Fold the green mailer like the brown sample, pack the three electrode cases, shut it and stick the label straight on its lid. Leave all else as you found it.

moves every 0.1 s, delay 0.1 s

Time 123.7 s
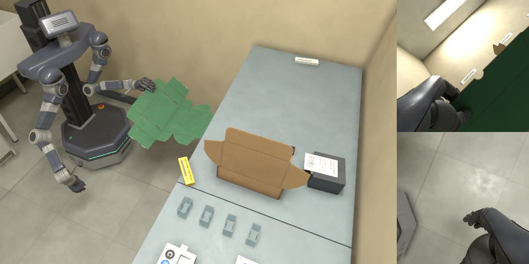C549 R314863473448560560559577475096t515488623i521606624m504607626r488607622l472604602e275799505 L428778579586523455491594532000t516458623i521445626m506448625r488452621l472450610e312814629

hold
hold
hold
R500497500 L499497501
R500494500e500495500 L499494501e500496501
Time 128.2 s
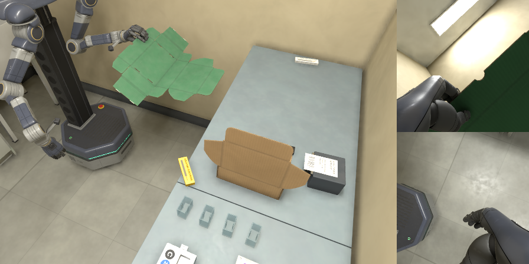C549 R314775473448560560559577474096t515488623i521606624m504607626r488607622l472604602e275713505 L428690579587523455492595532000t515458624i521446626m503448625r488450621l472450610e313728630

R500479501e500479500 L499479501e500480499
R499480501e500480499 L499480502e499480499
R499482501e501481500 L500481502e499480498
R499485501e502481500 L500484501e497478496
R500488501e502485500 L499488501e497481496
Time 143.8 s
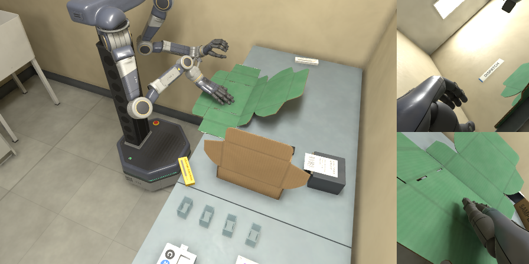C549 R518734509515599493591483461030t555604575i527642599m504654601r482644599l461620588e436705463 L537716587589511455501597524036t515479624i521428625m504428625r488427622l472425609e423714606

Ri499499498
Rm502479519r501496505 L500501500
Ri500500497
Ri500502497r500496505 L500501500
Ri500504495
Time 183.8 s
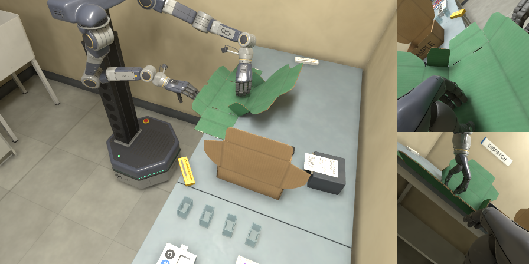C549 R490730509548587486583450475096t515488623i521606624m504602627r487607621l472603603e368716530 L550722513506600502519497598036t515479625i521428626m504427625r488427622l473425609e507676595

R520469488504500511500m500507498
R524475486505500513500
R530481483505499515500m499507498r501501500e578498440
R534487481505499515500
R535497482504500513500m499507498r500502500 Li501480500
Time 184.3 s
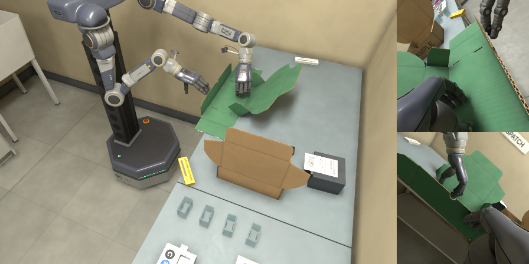C549 R500716504526596492592473473096t515488623i521606624m504605625r487605622l472603603e403722504 L550722513506600502519497598036t515479625i521428626m504427625r488427622l473425609e507676595

R533509482503500510500r500504499
R527523485503500506500m500506499r499505499
R519529489502500504500
R511528494m501510500r500506498 Li503483501
R504521497503499505500m501511500r500508498 Li503487501
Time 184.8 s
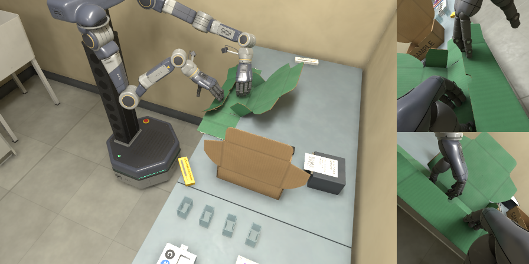C549 R514717497514599495595485471096t515488623i521606624m503602624r487603622l472603603e421716494 L550722513507600502519497598039t515479625i519422625m504427625r488427622l473425609e507676594

R495506502503499505500m502512500 Li503491502
R484492508503499502500m502512501r501508498 Li503494502
R470489514501498496500r500501500 Li503494502
R458494516498499491500r500497501 Li502494501
R454501507498499492500m501500500 Li501494501
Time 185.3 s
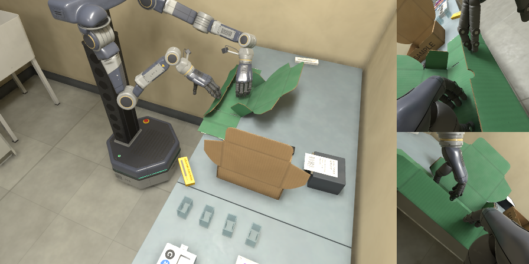C549 R507715500519598494594480472096t515488623i521606624m504614625r488611620l472603603e414720497 L551722512506600500519498598039t515479625i522422626m504427625r488427622l473425609e507676595

R458504496499500495500m500496500 Li501496501
R476503494m499493501r500499500 Li501497501
Rm499494501 Li501498501
R501501499 Li501499501
Rm500498500 Li501500501
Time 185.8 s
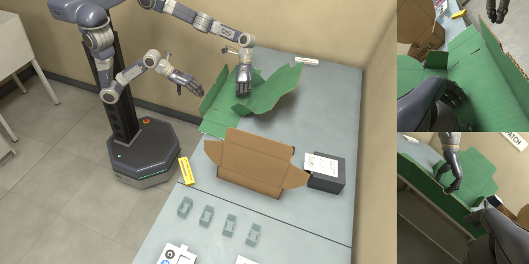C549 R490715500528596492592471472096t515487623i521606624m504608625r487607621l472603603e392723512 L550722512506600500519498598039t515479625i522423626m504427625r488427622l473425609e507676594

hold
Li500501500
hold
Li500502500
hold
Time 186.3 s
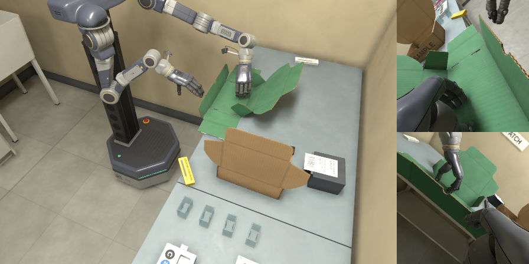C549 R490715500528596492592471472096t515488623i521606624m504606625r487607621l472603603e392723512 L550722512506600501519498598038t515479625i521424625m504427625r488427622l473425609e507676594

R501501500 Li501502501
Li501503501
hold
Li501504501
hold
Li500504501
R498502491501499504500 Li500505500
R493502479503498509500
R491502472504498512500
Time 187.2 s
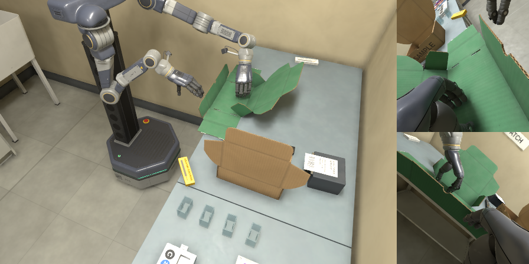C549 R489716498523597493593476473096t515488623i521606624m504606625r487607621l472603603e396723509 L550722511506600500519498598037t515479625i521426626m504427625r488427622l473425609e507676594

R491503471503498513500 Li501506500
R492503472503498513500
R493502473504498512500
R504498475503498508500
R519494479501497503500 Li501506500
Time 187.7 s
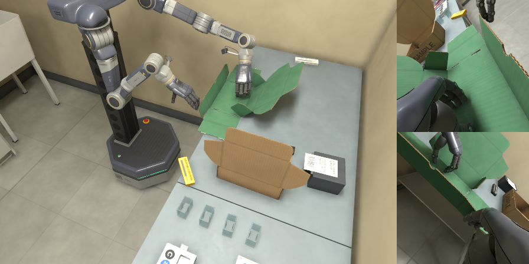C549 R484717483502600500597498476096t515488623i521606624m504606625r487607621l472603603e405721499 L550722511506600501519498598037t515479625i521426625m504427625r488427622l473425609e507676594

R528492483499495501500e521488472
R531493485499494500500
R532494490500493499500 Li500507501
R533494498500491499500
R530494509500487500500
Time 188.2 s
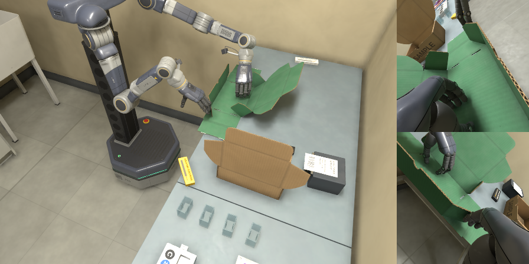C549 R498713474499600501599501486096t515488623i521606624m504605626r487607621l472603603e418715486 L550722511506600501519498598037t515479625i521427625m504427625r488427622l473425609e507676594

R525494520500482500500 Li500506500
R516497529500481499500
R506501533500484499500i501502499 Li500506499
R495504532500490500500i501503499
R488505530500496500500
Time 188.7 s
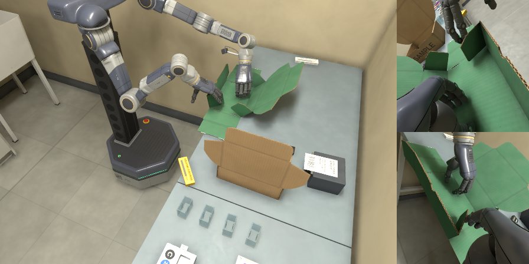C549 R508711485500600500599500516096t515488623i521605624m504606625r487607621l472603603e426710483 L550722511506600501519498598036t515479625i521428626m504427625r488427622l473425609e506676594

R490504520
R496501507 L501519510
R502483499i501499500 L501505509
R504462494500502500500 L502487509505500499500
R501462483500511500500 L501468510502501498500e507486510
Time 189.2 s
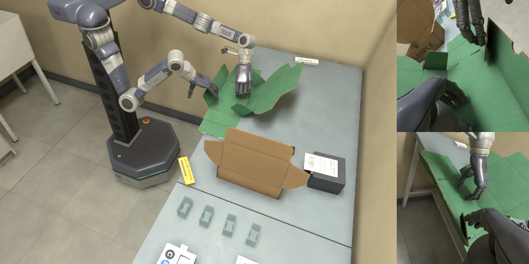C549 R504710493500600500598500519096t515488623i521607624m504606625r487607621l472603603e425712485 L550722512506600503519496598036t515479625i521428626m504427625r488427622l473425609e507676594

R495474471500522500500 L498455511498502496500i500497500e508486516
R493486460500526500500i499499500 L497456517497503496500i500495500e506490519
R495496454500525501500i499499501 L500460521496503496500i500495500e506490520
R498514456500519502500 L512473521495506494500
R500532463500511502500 L525485520495511491500
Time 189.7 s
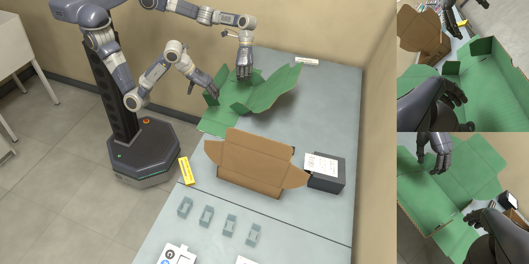C549 R504697475499600501598501482096t515488623i521606624m504606625r487607621l472603603e431706479 L551702520512599499523498597036t515479625i521429625m504427625r488427622l473425609e510670605

R502544470500507502500 L534494515496512491500
R502548478500506501500 L538499508497511492500t500497500i500502500m500503500r500503500l500502500
R501539488 L526505503498507495500t500494500i500505500m500505500r500506500l500505500
R499525496499501500500 L509512501m500505500
R499516501 L500516501t500495500i500505500m500505500r500506500l500505500
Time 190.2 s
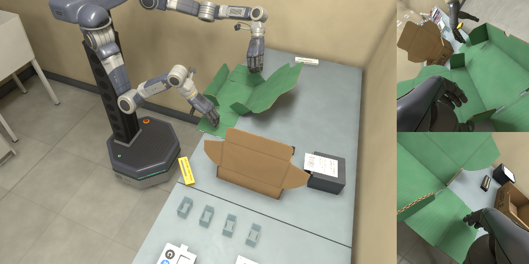C549 R505719460496600502595504468096t515488623i521605624m504606625r487607621l472603603e422712482 L568699526525596489540500592031t515476625i521430625m504430625r488430622l473428609e511665602

R499514502 L498517502t500497499i500501500m500501500l500504500
R499511502 L499517501t501486496i500507498m500504498
L500517500t500498500i500501500m500501500r500503500l500504500
L500512499t501489497i500506499m500504499r500504500l500504500
Lt499502502i500501501m500503501r500506500l500505500
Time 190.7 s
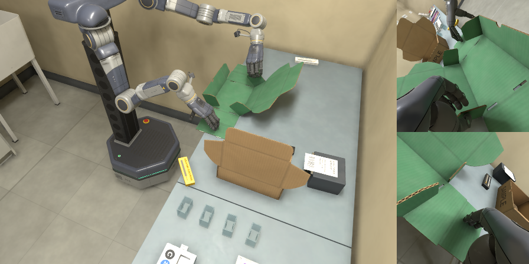C549 R505723460499600500595501468096t515488623i521605624m504606624r487607621l472603603e419714485 L568708527525596489540500592013t516465623i521437624m504436624r488436622l473434609e510669601

Rm500501502 Lt500500502i500503501m500504501r500506500l500505500
Rm500502502 Lt499502502i500502501m500503501r500506500l500505500
Lt500497500i500505500m500505500r500506500l500505500
Lt500494500i500506500m500506500r500506500l500505500
Rm500503501 Li500506500m500506500l500505500
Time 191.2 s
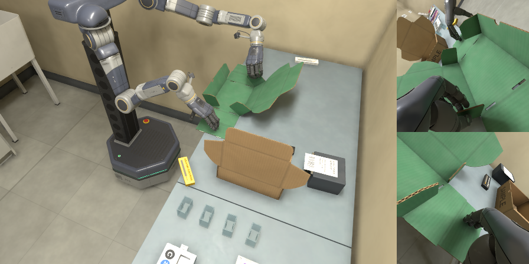C549 R505723460500600499595500468096t515488623i521605624m504605625r487607621l472603603e419714485 L568709526525596489540500592009t515465625i521441626m504441626r488445622l472442609e510669601

Lt500501500i500506500m500505500r500501499
Lt501492497i500504498m500502499r500504498l500504500
R499509501 Lt503476490i499510495m500505497r501505498
Rm500504501 Lt505463481i499516491m500508495r501506497
L499500499t506461478i498519490m501510494r502508496
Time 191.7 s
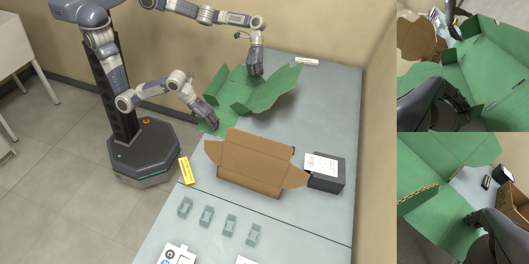C549 R505723460500600499595500468096t515488623i521605624m504605625r487607621l472603603e419714485 L568709526525596489541500591000t515461624i521448625m504446625r487446622l472448609e510669601

L494503498499497498500i500520490m501511494
L487506497499493496500t506463479
Rm500505501 L484508496500488497500r501507497e495518522
Rm500505500 L484509495501483500500i498521489r500506498
L486511494502481503500
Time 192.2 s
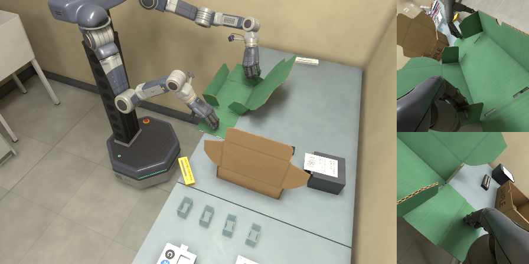C549 R505723460500600499595500468096t515488623i521605624m504606626r487607621l472603603e419714485 L563710525531595492528499596000t515459624i521447625m504447624r488447621l472449609e508676609

L488513493502481504500
Rm499502500 L490516493502481503500
L490518493502482503500i498523488m501509496
Rm499502501 L493522495501487503500
R499508501m500501501 L496526497501492503500i498525486
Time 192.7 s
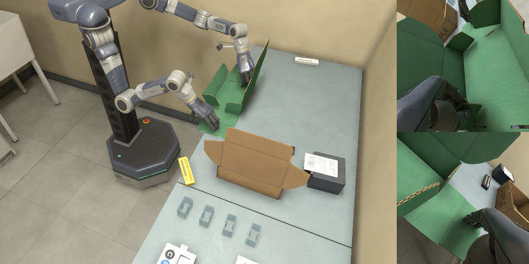C549 R505723460500600499595500468096t515488623i521605624m504608625r487607621l472603603e419714485 L558715522529595504497497600000t516458623i521445626m504448624r487451620l473450609e506680610

R494501502500501499500m500500501 L498526499t505464478i499522489r501503499
R487493503497502492500
R477493503495503486500m500497500e463518527
R467502505494504483500e450520547
R463509506493504482500m500498500
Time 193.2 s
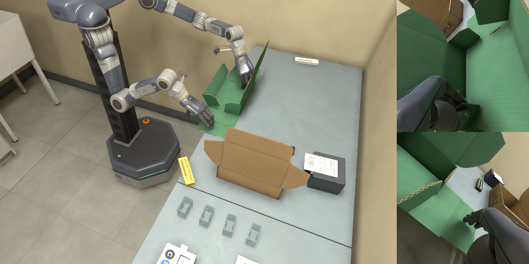C549 R499721461513599495593486465096t515487623i521605624m504608626r487607621l472603603e409719492 L557716521531595504490499599000t515457623i520445626m505448624r488451620l477452608e505682611

R467516506492504482500
R473523506491505482500 L499523500
R480530504491506484500
R492537498493505486500
R502542492494504488500
